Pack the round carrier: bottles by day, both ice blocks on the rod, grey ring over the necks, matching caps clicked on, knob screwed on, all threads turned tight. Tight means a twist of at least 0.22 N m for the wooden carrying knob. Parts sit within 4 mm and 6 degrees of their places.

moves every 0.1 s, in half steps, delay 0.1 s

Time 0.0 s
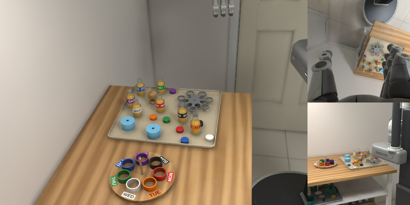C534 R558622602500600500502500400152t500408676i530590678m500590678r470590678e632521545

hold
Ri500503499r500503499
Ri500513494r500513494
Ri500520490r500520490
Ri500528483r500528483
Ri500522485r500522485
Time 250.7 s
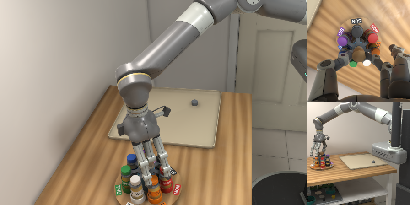C534 R477681440500600500545500411035t500469676i530594676m500528678r470595676e555578490

R501500502500502500500t500497500m500503500
R500498500t500492500i500509496m500507500r500508496
R500486500t500489500i500519490m500511500r500517491
R503470501500498500500i500520489m500509500r500518489
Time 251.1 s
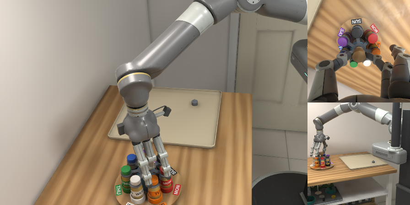C534 R477681441500600500544500410046t500465676i530599674m500534678r470599675e555577490

R509446505i500517488r500515490
R520430510i500512490r500511491
R548432522i500509492r500511491
R572444530
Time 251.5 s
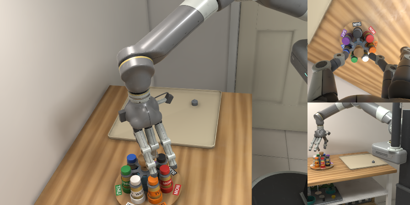C534 R481668442500600500545500410060t500458676i530620661m500541678r470618663e558570492

R584452538r500505496
R587458539i500502499
R581464535
R573468532
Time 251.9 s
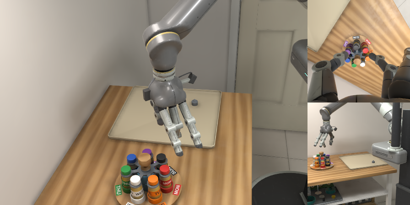C534 R499658450499600500545500410060t500457676i530625657m500541678r470624657e571549501

R551476525
R532484516
R514494507
R504498500
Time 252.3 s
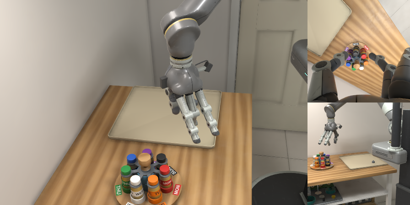C534 R509654455499600500545500410060t500457676i530625657m500541678r470624657e580539505

hold
hold
R489504496t500504500m500495500
R476508491t500503500m500494499
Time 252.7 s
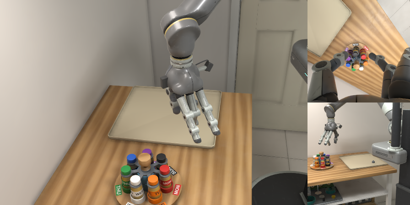C534 R509654454500600500544500410060t500458676i530625657m500541678r470624657e581539505

R458516482t500511498i500497503m500483496r500495504
R444522475t500503500i500499500m500496499r500500499
R430528469t500510498i500497502m500486497r500496503
R422530466t500498501i500502498m500506502r500503497
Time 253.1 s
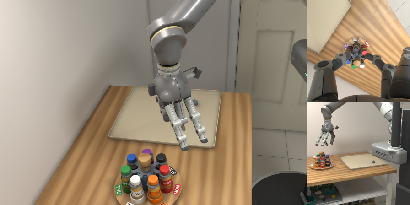C534 R499657450501600501544500410042t500464675i530622659m500530676r470622659e574546502

R419532465r500502499
R422534466m500509502r500503498
R439544473
R458552482
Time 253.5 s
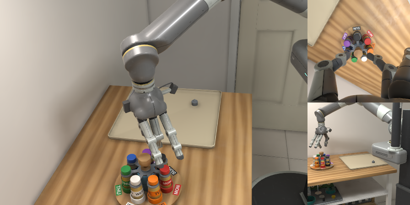C534 R482665442501600501544500410048t500463676i530625657m500534678r470625657e561564494

R478544490
R492528497
R500512500
hold
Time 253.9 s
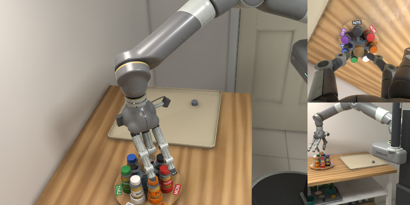C534 R477673441501600501544500410049t500463676i530625657m500535678r470625657e557574490

hold
R500500500
R500502500
R500508500
R500518500
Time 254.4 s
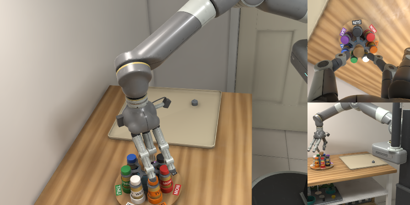C534 R477674441500600500544500410049t500463676i530625657m500535678r470625657e557574490

R499524498498500501500
R499528498
R500526500
R500520500500500500500
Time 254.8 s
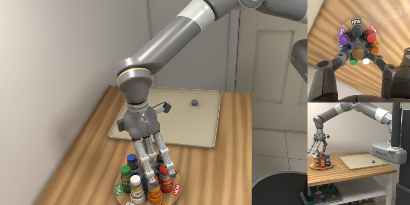C534 R477679440500600500544500410049t500463676i530625657m500535678r470625657e556576490

R500510500
hold
R501500502
hold
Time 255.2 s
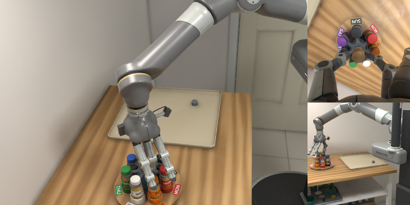C534 R477681440500600500544500410049t500463676i530625657m500535678r470625657e555577490

Rt500504500m500496500
Rt500505500m500495500
Rt500505500
Rt500505500m500495500
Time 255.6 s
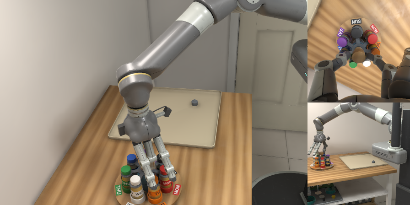C534 R477681440500600500544500410044t500465676i530625657m500532678r470625657e555577490

Rt500505500m500496500
Rt500505500m500496500
Rt500504499i500499501m500494499r500499501
Rt500512496i500494505m500481494r500494505
Rt500520492i500493506m500469487r500493506
Rt500522491i500492506m500466485r500493506
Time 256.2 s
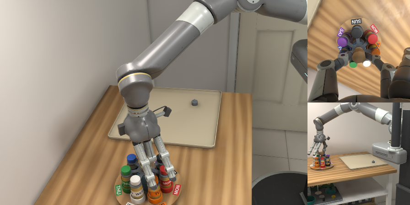C534 R477681440500600500544500410035t500470676i530623658m500528678r470623658e555577490

R500498500t500523492i500492506m500466486r500492506
R500490500i500492506m500466486r500492506
R500482500i500492505r500492506
R495478509i500492505r500492505
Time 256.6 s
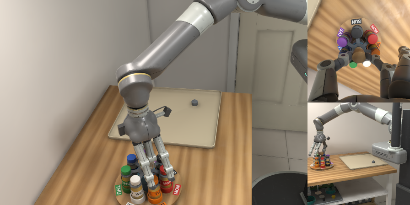C534 R477681440500600500544500410033t500471675i530613666m500527678r470614666e555577490

R492478517i500492505m500466485r500492505
R490478525i500492505m500464484
R486482531t500520492i500492505r500494503
R485484534t500520492i500493504
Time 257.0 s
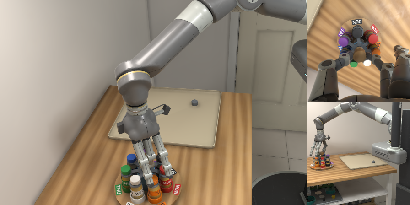C534 R477680442501600500545499411033t500473675i530604672m500529679r470605672e555576491

R486484531
R487474528r500496502
R487474528
R485482529i500499500r500496502
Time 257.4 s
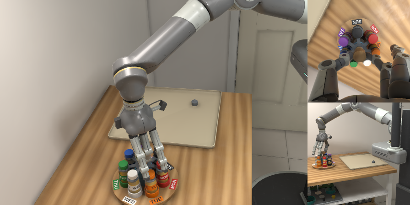C534 R474680447501600500545499410033t500473675i530597676m500529679r470600674e555576494

R487492528
R490498520
R493506514i500498500r500498500
hold
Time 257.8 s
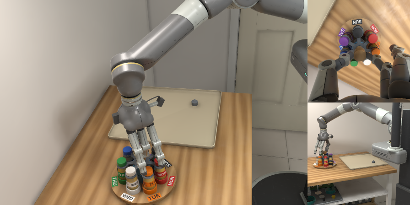C534 R473679451500600499545499411033t500474675i530596676m500530679r470596676e554576496

R494506511
hold
hold
R496516506t500509497m500480494
R498516501504500500500t500499500m500499500
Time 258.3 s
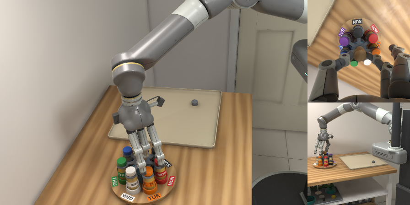C534 R473680451500600499545499410032t500475675i530594676m500530679r470594676e554576496

R500514500t500498500m500501500
Rt500497500m500502500
Rt500497500m500503500
R503500501t500491501i500509496m500506500r500509496
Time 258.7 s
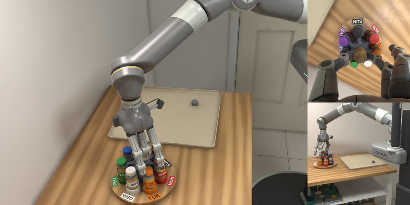C534 R472681451500600501545500410038t500472675i530594676m500534679r470594676e554578495

Rt500487501i500519490m500510499r500516492
R500498500t500488501i500518490m500506499r500521488
R500486500i500516489r500518488
R501470502i500513491m500499500r500514490
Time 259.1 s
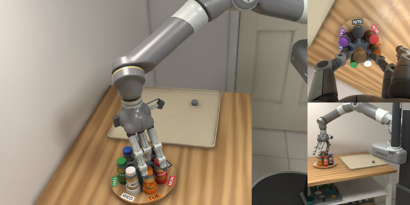C534 R473681451500600501545501410058t500461676i530611667m500542678r470612667e554577495

R510448507i500510493m500499500r500509493
R523430511t500498500i500506495
R549430519i500502498r500502498
R574444527t500499500i500502498
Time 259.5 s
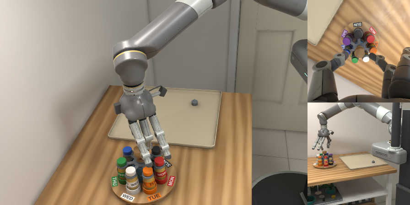C534 R476669452500600501545501410060t500458676i530623659m500541678r470624658e557569497

R585454531r500501499
R588458532r500503497
R583462532
R574466527
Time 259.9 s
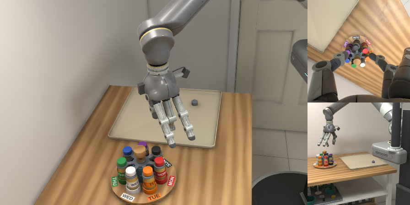C534 R495659459499600501545501410060t500458676i530624657m500541678r470622659e570549504

R554476521
R535486513
R515494504
R504498500
